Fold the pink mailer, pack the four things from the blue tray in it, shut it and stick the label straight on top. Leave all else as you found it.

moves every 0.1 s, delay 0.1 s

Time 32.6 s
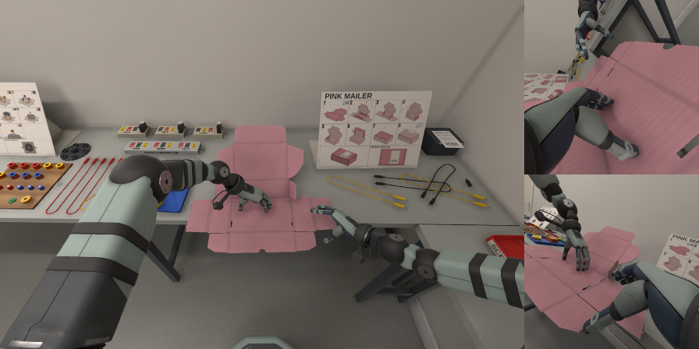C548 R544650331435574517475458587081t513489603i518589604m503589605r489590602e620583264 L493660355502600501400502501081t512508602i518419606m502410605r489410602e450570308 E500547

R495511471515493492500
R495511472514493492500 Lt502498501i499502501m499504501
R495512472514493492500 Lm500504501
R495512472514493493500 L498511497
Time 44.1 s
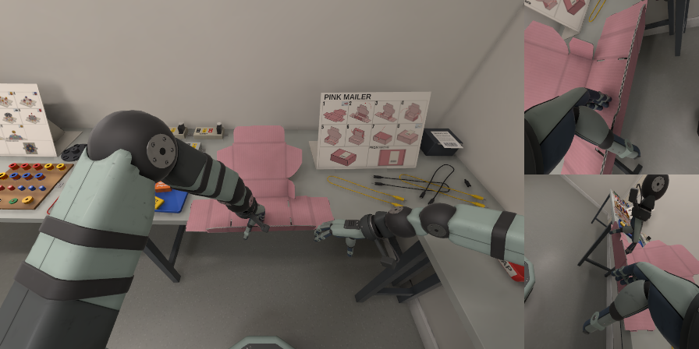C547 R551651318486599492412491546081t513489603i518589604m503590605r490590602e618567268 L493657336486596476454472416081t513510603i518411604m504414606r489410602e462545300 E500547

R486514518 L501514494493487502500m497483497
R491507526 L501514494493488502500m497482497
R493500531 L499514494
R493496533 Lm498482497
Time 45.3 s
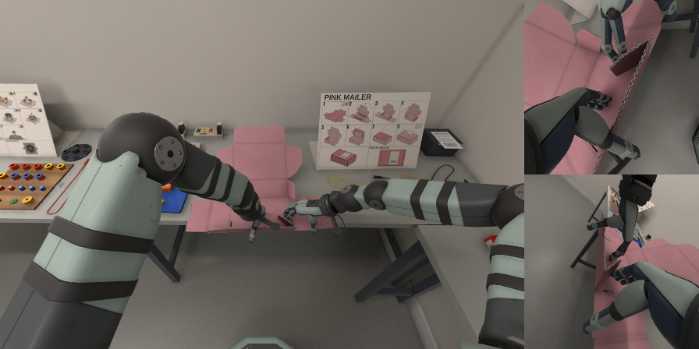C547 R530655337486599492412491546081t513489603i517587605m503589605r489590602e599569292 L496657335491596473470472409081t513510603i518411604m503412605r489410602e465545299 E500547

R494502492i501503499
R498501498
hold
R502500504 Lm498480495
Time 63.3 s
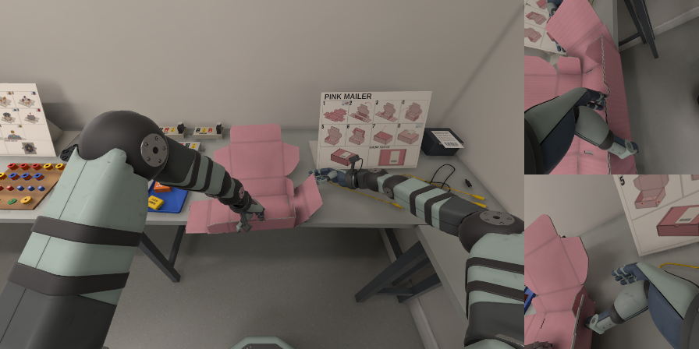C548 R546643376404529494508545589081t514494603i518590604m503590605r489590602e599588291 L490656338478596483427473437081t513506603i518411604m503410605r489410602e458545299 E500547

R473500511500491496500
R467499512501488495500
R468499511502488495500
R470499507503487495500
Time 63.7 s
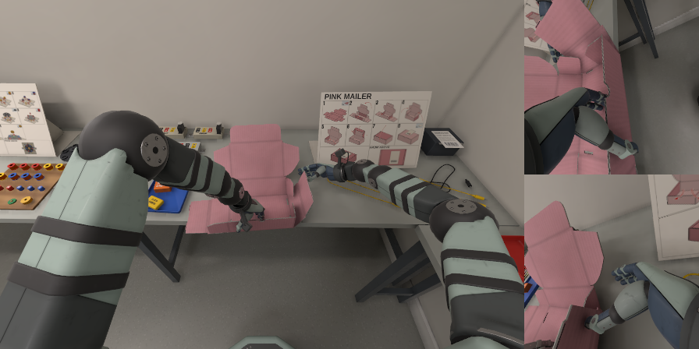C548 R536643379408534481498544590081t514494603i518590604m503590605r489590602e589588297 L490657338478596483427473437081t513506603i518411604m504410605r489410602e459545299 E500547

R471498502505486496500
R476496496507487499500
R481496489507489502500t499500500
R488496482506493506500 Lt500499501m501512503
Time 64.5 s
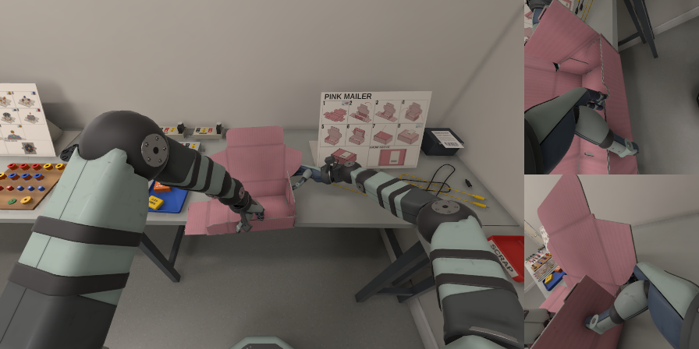C548 R523640370412531464471524593081t513494603i518589604m503590605r489590602e585591299 L490657338478596483427472437081t513507604i518411604m503412605r489410602e459545299 E500547

R492496481505506505500e524502485 Lt500499500
R490503487503508499500i500499500e517501488 Lm501507504
R489511493502510495500i500497501e509500493
R491517496501508495500i501495502 Lm501502503
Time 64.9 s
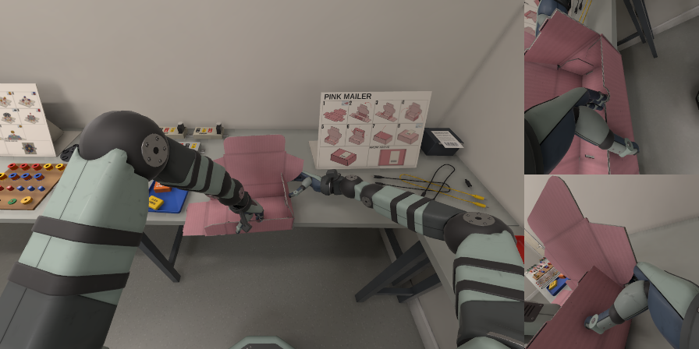C548 R521640364408529475479517596081t514494603i517588604m503590605r489590602e595592292 L489657338477596483427472437080t514507603i518411604m503417606r489410602e458546300 E500547

R495522497500505496500i501495502 Lm501500502
R497525498500504497500t495501500i500494501 Lm502499502
R499524499501503497500t492501500i500495501 Lt499499500m502498502
R501518500t490501500 Lm501497502
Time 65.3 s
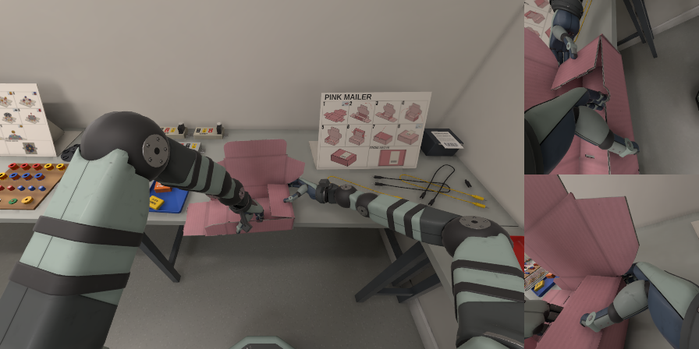C548 R519648363407533482487517598081t521493602i518582606m503590605r489590602e596594292 L490657338477596483427472437080t514506604i518411604m504416606r489410602e459546300 E500547

Rt488502500i500496501 Lm501496502
R500508499500501499500t487502501 Lm501495502
R500508499t485503501i499497501 Lt498499500m501494502
Rt484503500i499497501 Lm501493501
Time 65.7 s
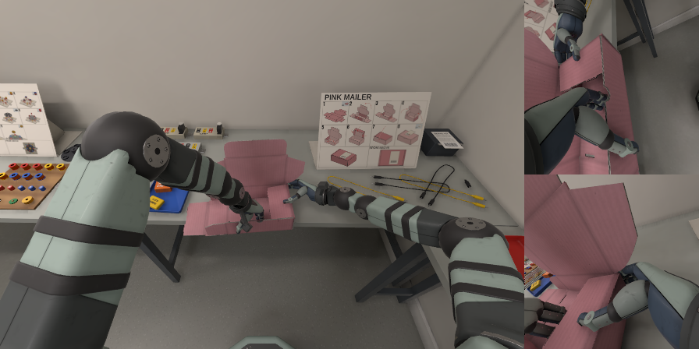C548 R520649364407533483488516598081t524491602i518580606m503590605r489590602e595595292 L490657339477596483428471437080t514506603i518411604m503416606r489410602e459546300 E500547

Rt482503500i499498500 Lm501492501
Rt480504500i499499500 Lm501491501
Rt479504499 Lm501490500
Rt477504499 Lt499500500m501489500
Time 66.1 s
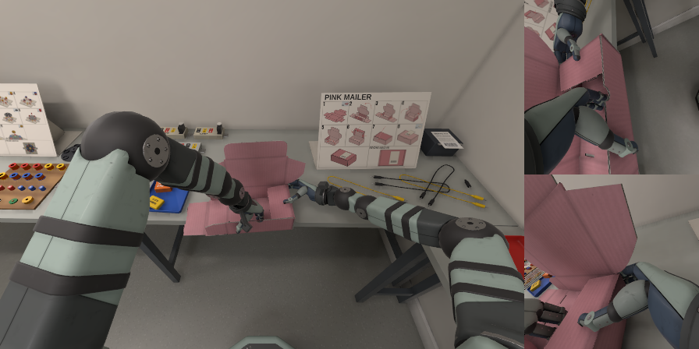C547 R520649364407533483488516598080t523492602i517579606m503590605r489590602e595595293 L490657339477596483428471437080t513505603i518411604m503415606r489410602e459546300 E500547

Rt477504499i501500500
Rt477504498 Lm501488500
Rt475505498i501501500
Rt475505497 Lm501487499
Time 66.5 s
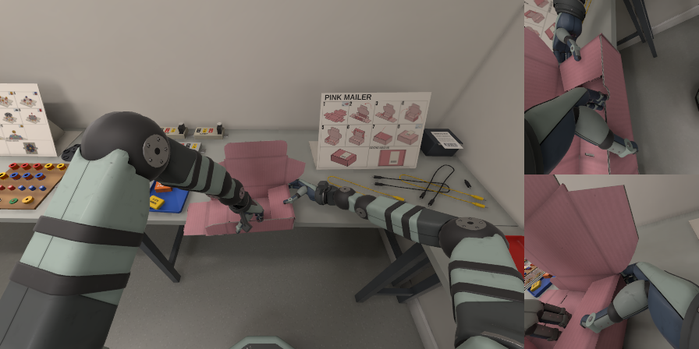C547 R519649364407533483488517598080t519492602i517580606m503590605r489590602e595595293 L490657339477596483428471437080t513505603i518411604m504414606r489410602e459546301 E500547

Rt475506497
Rt474506497i500502499 Lm501486499
Lm501486499
Rt475506496 Lm501485498
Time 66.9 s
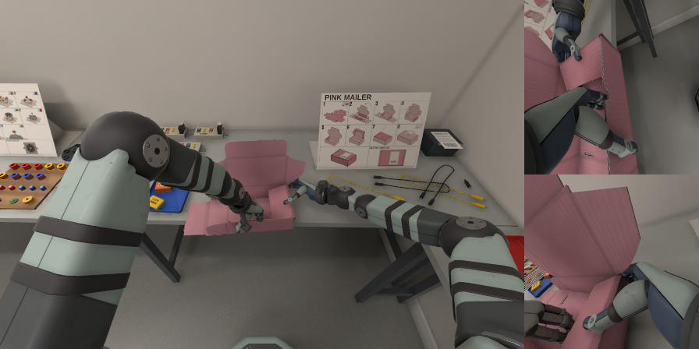C547 R519648364407533484489517598081t515492603i518582606m503590605r489590602e596595293 L490657339477596483428471437081t513505603i518411604m504413605r489410602e460546301 E500547

Rt475506496i500499500
Ri500497501 Lm501485498
R503513500t478506497i500496501 Lt500503500m501485498
Rt481505497 Lt500504500m501484498
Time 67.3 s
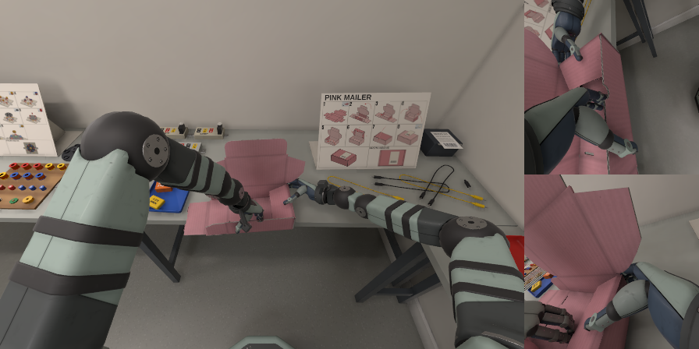C547 R519648364407533484489517598081t513492603i517582606m503590605r489590602e596595293 L489657339477596482428471437081t512505603i518411604m504412605r489410602e460546301 E500547

hold
Rt482505498i499497501 Lt500503500
Rt483505498 Lm500484498
Rt484505498
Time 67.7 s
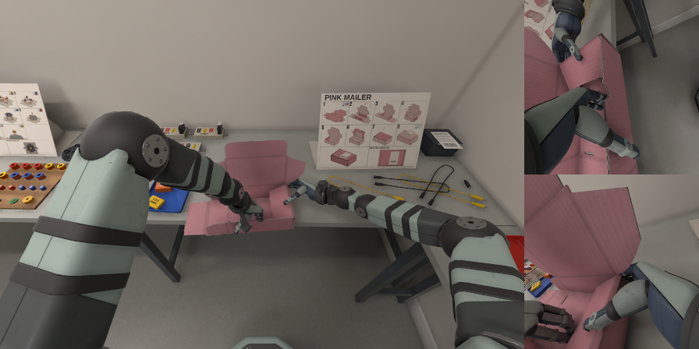C547 R519648364407533484489517598081t514491603i517580606m503590605r489590602e596595293 L489657339477596482428471437081t512511603i518411604m504412605r489410602e460546301 E500547

Rt485505499i500499500 L498502495m500484497
Rt488505499 L498484495m500483497
Rt487505499i500501500 L505470501497500502500
Rt487507500 L512463508500498499500m500507501
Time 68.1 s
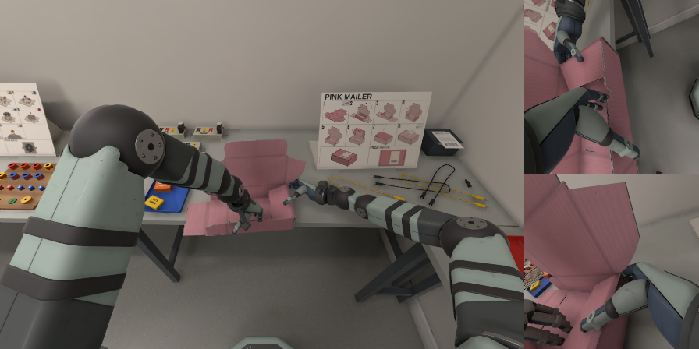C548 R519649363407533483488517598081t519488602i517579606m503590605r489590602e596595292 L489652336475595479428468438081t512511603i518411604m503396603r489410602e459543298 E500547

Rt487507500 L519470515503496497500m500513502
R502508499501500499500t488506500 L525479523505495495500m500513502
Rt490505500i500499500 L529484527506494493500
Rt491504500 L530486527507493493500
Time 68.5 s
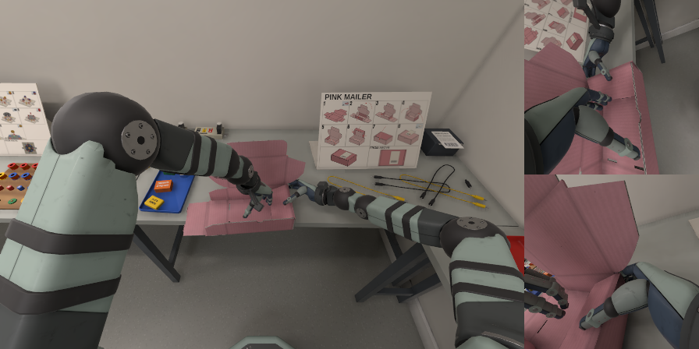C548 R519649363407533483489517598081t520490602i517581606m503590605r489590602e596595292 L499640344482597483431476432081t512511603i518411604m503409605r489410602e461537295 E500547

R502507499t491505500i500501499 L527493522506494494500
L523505513503497496500
R502506499 L516513507502499498500
Ri500498501 L507516501
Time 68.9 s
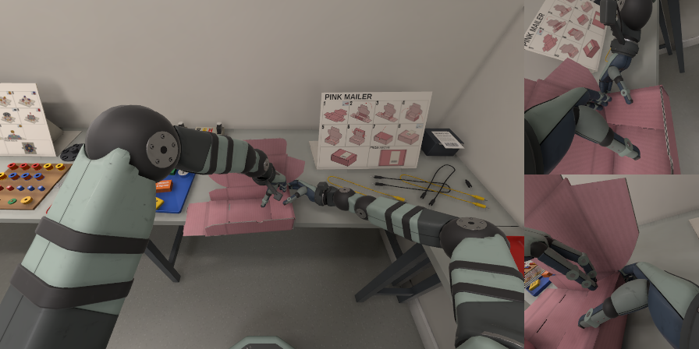C548 R519650363407533483488517598081t522490602i517582605m503590605r489590602e596595291 L510639353490599489434485426081t512511603i518411604m503410605r489410602e465542296 E500547

R502497500i500497501 L501513498
R504484501 L498507498
R516479504503499499500i500498500
R532484506506496499500t498499501i501501500
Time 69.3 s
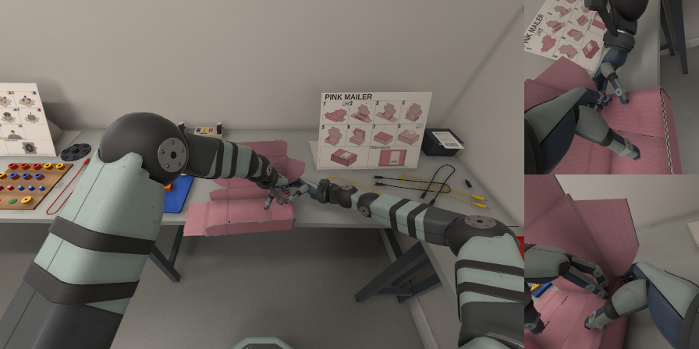C548 R521645363407534483489516598079t513494602i517580606m503590605r489590602e597593291 L512642353492599491434488426081t512511603i518411604m503410605r489410602e466545297 E500547

R544491505507494499500t501496501i501503499
R549495505508493498500t502498501i500505499m500499500r500499500
R539496501511492498500t500507501i500497500m500496500r500495500 Li499500500m500501501
R523495496513491497500t500508501i500495500m500492500r500492500
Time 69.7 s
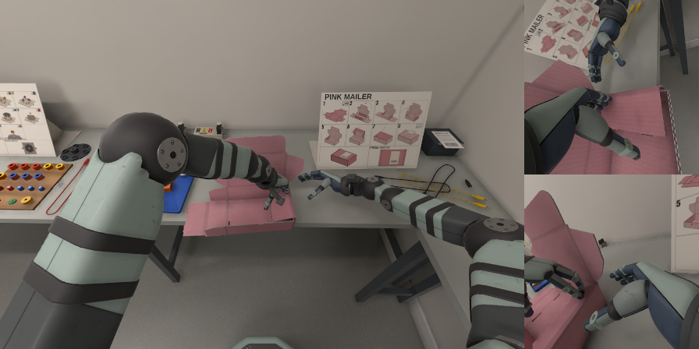C548 R540641365410539479480505598081t513491604i518584605m503589605r489589602e601590288 L511642353492599491434488426081t512511603i518411604m503410605r489410602e466545297 E500547

R510495492513490497500t500507501i500495500m500490500r500490500
R501495490514489497500t500506500i500496500m500489500r500494500
R497495488514489497500t500505500i500496500m500495500r500494500
R496495488513489497500t500502500i499500500m500499500r500495500
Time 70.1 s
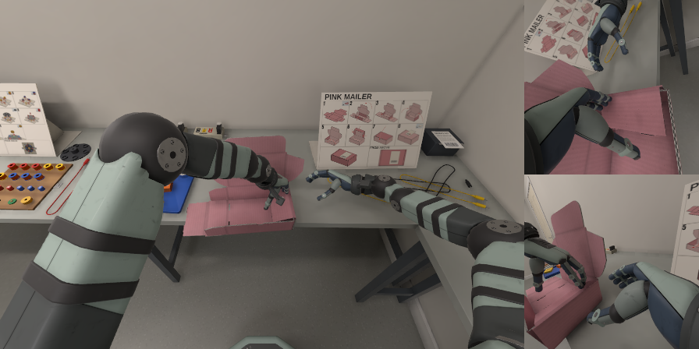C548 R544640361416548475464486592064t513501605i518577605m504577605r489579602e602590287 L511642353492599491434488426081t512511603i518411604m504410605r489410602e466545297 E500547

R495496487513489497500t500510500i500494500m500497500
R494495487514489497500t500501500i500499500m500498500 Li498500500m500502500
R494495488514490497500t500507500i500497500m500497500
R495496488514490497500t500497500i500502500m500499500
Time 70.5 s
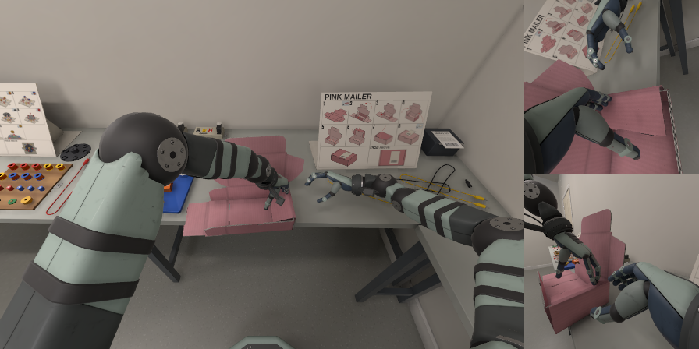C548 R543638356423557472449470581055t513507605i518573606m504575605r489575602e603588287 L512642353492599491434488426081t512511603i518411604m503410605r489410602e466545297 E500547

R494496488514489497500i500501500 Lm500501500
R493497489514489497500
R491498490513489497500
R491499491513489497500
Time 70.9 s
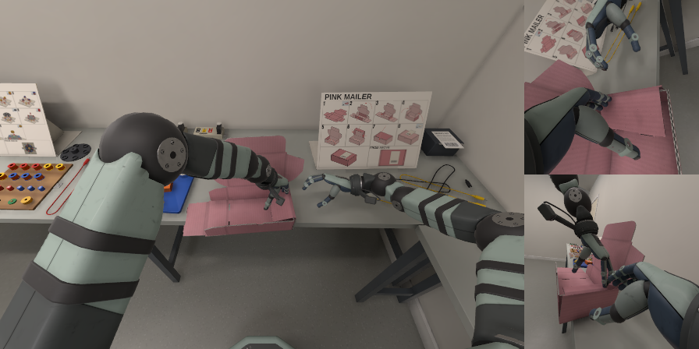C548 R541637351430566474435457563057t513505605i517574606m504574605r489575602e603585288 L512642353492599491434488426081t512511603i518411604m503411605r489410602e466545297 E500547

R490500492514489497500
R489501492514490497500 Lm500500501
R487503494514490497500
R486504495513489497500
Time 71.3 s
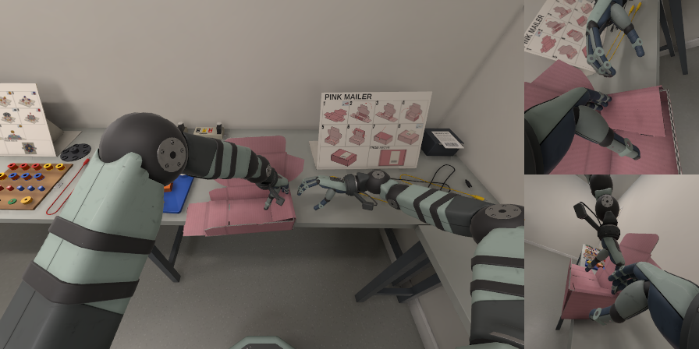C548 R537638348437575478425449541057t513504605i517574606m504574605r489575602e600582290 L512642353492599491434488426081t512511603i518411604m503411605r489410602e466545297 E500547

R485505496513489497500
R485506497514489497500 Lm500499500
R485506497514490497500
R485506496514490497500
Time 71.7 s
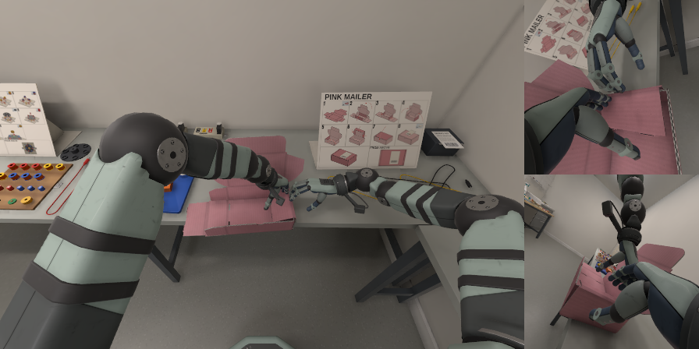C548 R531641347444581485417446517057t513504605i517574606m504574605r489575602e595581294 L512642353492599491434488426081t512511603i518411604m503411606r489410602e466545297 E500547

R485507496514490497500
R485506497514489496500 Lm501499500
R489504498510492497500
R495502499
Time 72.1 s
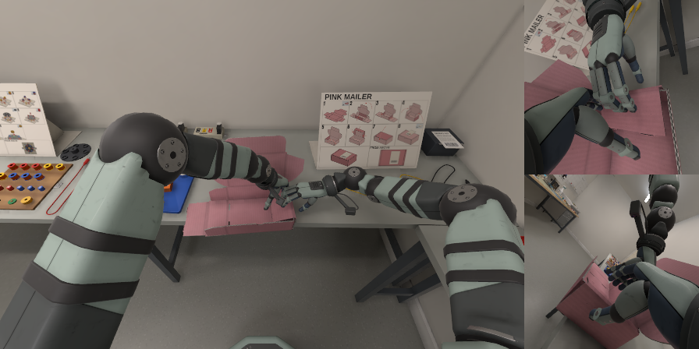C548 R525643346450586494414449492057t513504605i517574606m504574605r489575602e589579298 L512642353492599491434488426081t512511603i518410604m503411606r489410602e466545297 E500547

hold
Lm500498499
R499499499
hold
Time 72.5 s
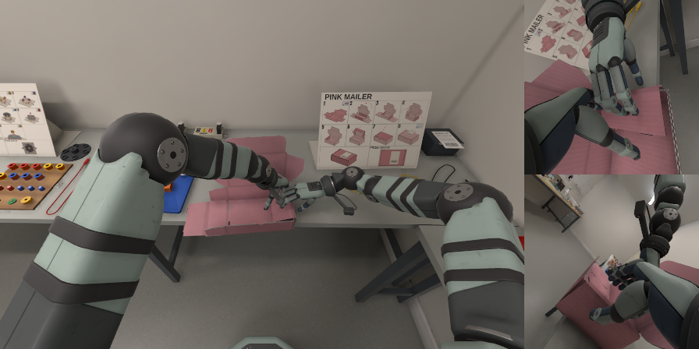C548 R524644346450586494414450491057t513504605i517574606m504574605r489575602e588578299 L512642353492599491434488426081t512511603i518410604m503411605r489410602e466545297 E500547

Li499501500m500498500
R499502499t500501500i500499500r500499500
R496512499500499500500t500504500m500499500
R493519500t500501500m500498500r500498500 Li499502501
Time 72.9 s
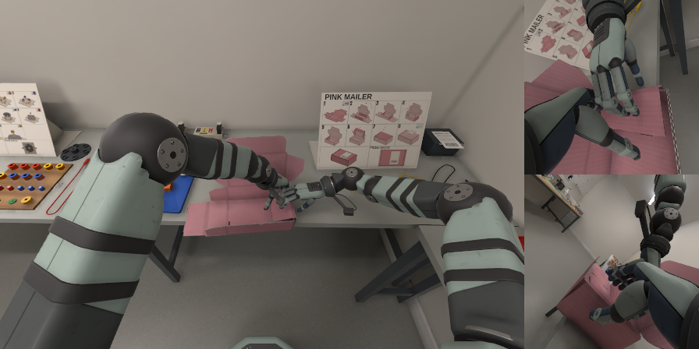C548 R524645346450586494414450491057t513505605i517574606m504574605r489575602e588578299 L512642353492599491434488426081t512511603i518410604m503411605r489410602e466545297 E500547

R493514499t500501500m500499500r500497500 Li499503501
R496507499500500499500t500510500i500494500m500497500r500495500
R497504499501500496500t500501500i500499500m500498500r500498500
R497504499501500493500t500503500i500497500m500495500r500496500 Li499503501
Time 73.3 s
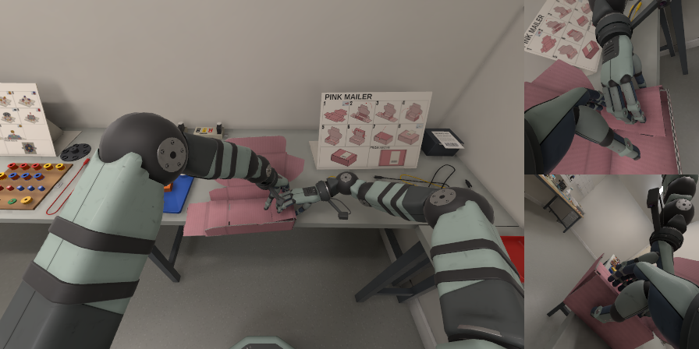C548 R522650345451587494414451490049t513510605i517571606m504572605r489571602e585583300 L512642353492599491434488426081t512511603i518410604m503411605r489410602e466545297 E500547

R496504499501499488500t500506499i500497500m500498500r500496500
R495506499502499484500e485475506 L497503498
R495506499503499483500t500507500i500496500m500498500r500496500 L498498499498499502500m500501500
R496505498502499482500t500506500i500496500m500497500 L500492500
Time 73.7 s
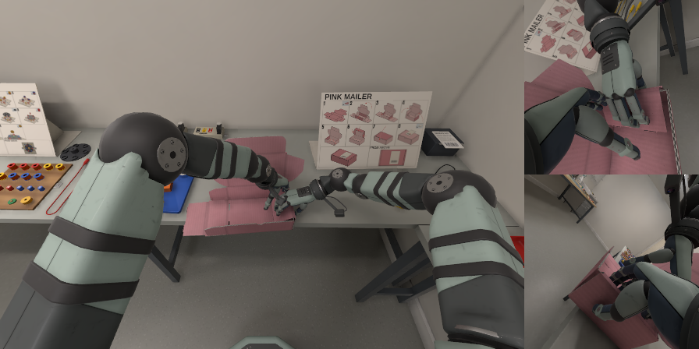C548 R521652345469595496406468488044t513513604i517569606m504569605r489567602e581574302 L511642353492599491434488426081t512511603i517411604m503409605r489410602e466545297 E500547

R497505498502499482500t500506500i500495500r500497500 L501486501i500501500
R498505498502499484500t500506499i500495499m500497500r500497500 L501485500i501499500
R499505498502500487500t500507499i500494499m500497500r500497500 L500491499
R499505498502500489500t500508499m500497500r500497500 Li501498500
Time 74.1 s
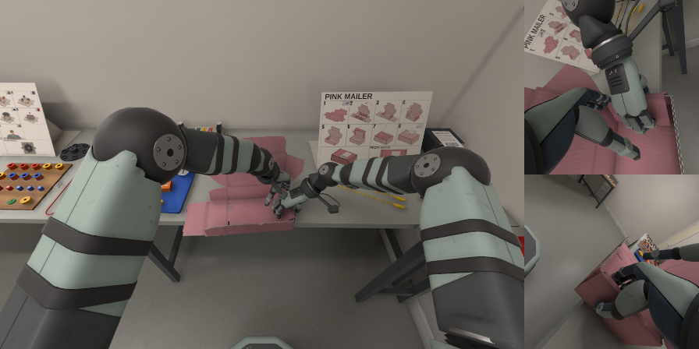C548 R522654345493600499401493486036t513517604i517565605m504566605r489563602e571563303 L512637353491599489435486426081t512511603i517412604m503410605r489410602e467542295 E500547

R500504498501500491500t500508499i500495500m500497500r500497500
R500503499501500494500t500509499i500494500m500496500r500497500
R500502498500500496500t500510498i500493499m500496499r500497500
R500502498500500498500t500511498i500493499m500496499r500497500
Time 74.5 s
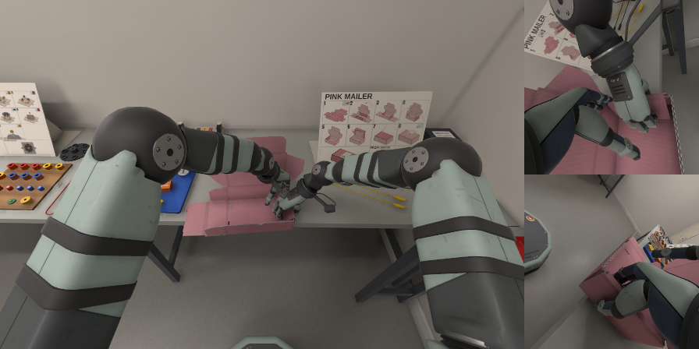C548 R522656345504600501401504487028t513521604i517561605m504562605r489560602e565559303 L512637353490599489435486426081t512511603i518412605m503410605r489410602e467542295 E500547

R500502498500500499500t501512497i500492499m500496499r500497500
R500501498t501511497i500492499m500496500
R501501499t501511497i500491498m500496500r500497500
R501501499500500501500t501511497i500490498m500496500 L499499499
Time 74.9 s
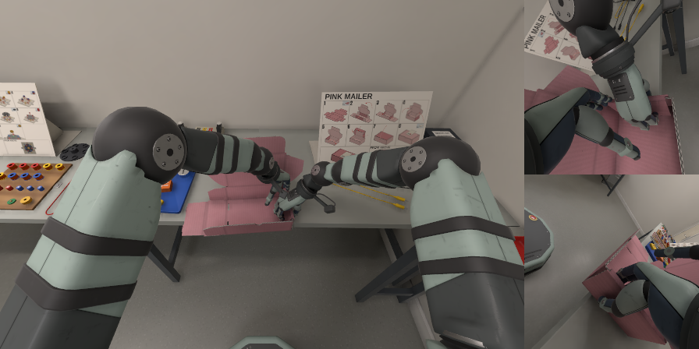C548 R523656345506600501401506487019t513527603i518558605m504558604r489557602e564559303 L512637353490599489435486426081t512511603i518412605m503410605r489410602e467542295 E500547

R502501499500500502500t501513496i500489497m500495499r500497500
R502501499499500502500t502514496i499488497
R503501499499500502500t502516495i499488497m500495499r500497499
R503501499500500502500t502517494i499487496m500494498r500497499
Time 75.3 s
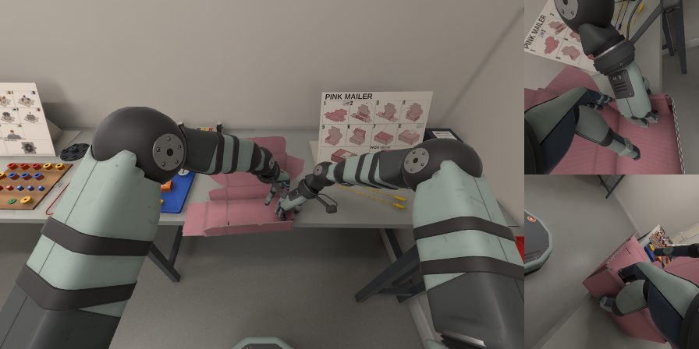C548 R524656345503600500401503486016t513528603i518556605m504556605r489555602e566560303 L512637353490599489435486426081t512511603i518412605m503410605r489410602e467542295 E500547

R502502499500500502500t502517494i500486496m500494498r500496499
R502502499500500502500t502517494i500486496m500493498
R501501499t503516494i500486496m500494498r501497499
Rt503517493i499486495m500494498r501497499
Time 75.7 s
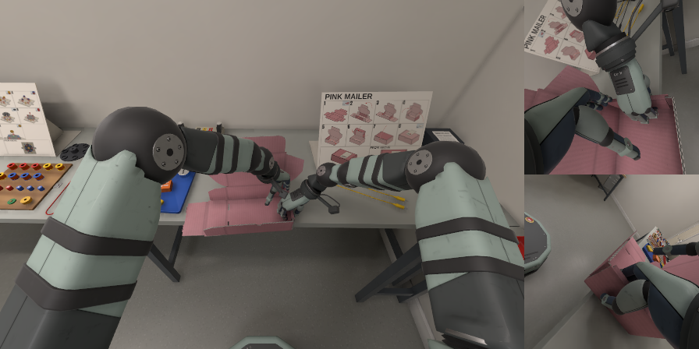C548 R525657345500600500401500486006t512533602i518552604m504552604r489552601e568561303 L512637353490599489435486426081t512511603i518412605m503410605r489410602e466542295 E500547

Rt503516493i499486495m500495498
Rt503518492i499485494m500494498
Rt503519491m500494498
Rt503520490i499484494m500493498
Rt503522489i499483493
hold
Rt504524488i500482492m501492497r500498500
Rt505525487i501481492m501491496
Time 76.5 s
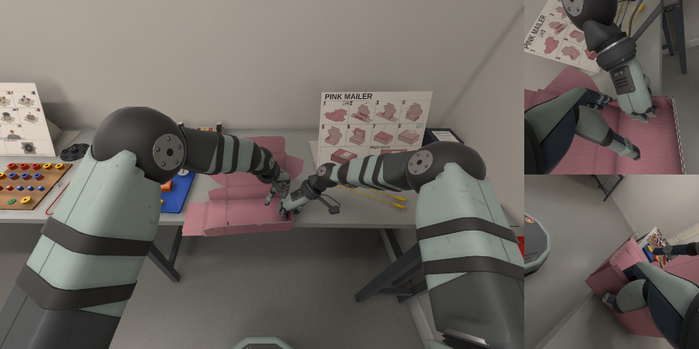C548 R525657345500600500401500486004t512534602i516550604m503550604r490551601e568561303 L512637353490599489435486426081t512511603i518412605m503410605r489410602e466542295 E500547

L499502499
Rt505527485i503480491m501490495r500497499 L499509498
L498515496500501500500
Rt505528484i500479490r500497499 L497516495
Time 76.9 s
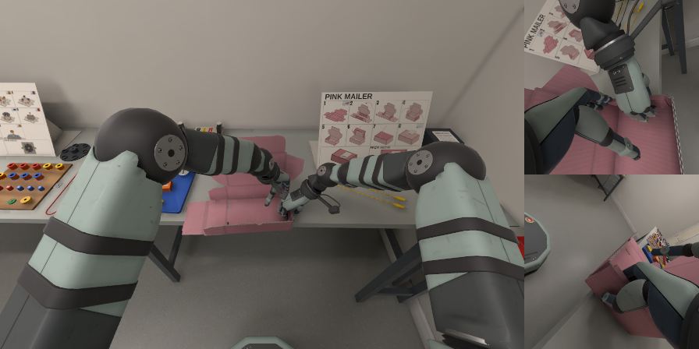C548 R525657345500600500401500486003t513534602i517550605m503550604r490550601e568561303 L512639353490599489435486426081t512511603i518412605m503410605r489410602e467543295 E500547

Rt504529483m500490495r500497499 L495514494
L493518493
L493521493
L495520495
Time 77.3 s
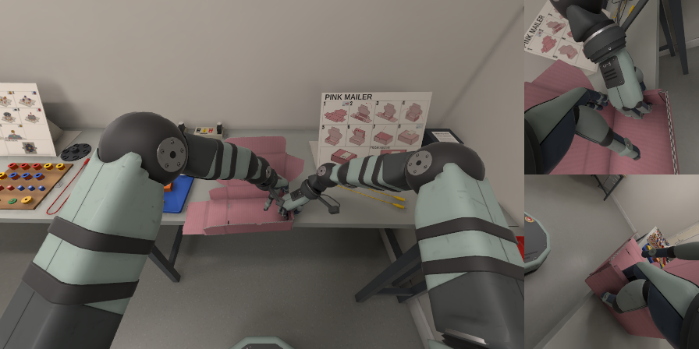C548 R525657346500600501401500486003t512534602i516550605m503550604r490550601e568561304 L512643353493599492434489426081t512511603i518409603m503410605r489410602e466545298 E500547

L496518496i500505502
Li499507503
Li499508503
Li499510503
